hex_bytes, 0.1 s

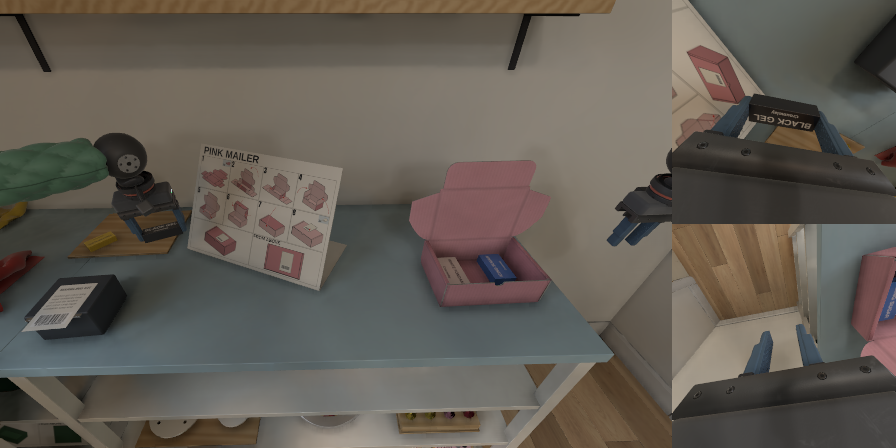R 643 412 521, -1 99 14, -100 0 -6, 34. L -426 435 585, -1 99 15, -93 4 -37, 84. Base. Head -2 35. Camera 559, 0 58 81, 100 0 0

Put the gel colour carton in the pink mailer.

7FD7F9808800800800B179016D87EB80280382C52D800800800800800
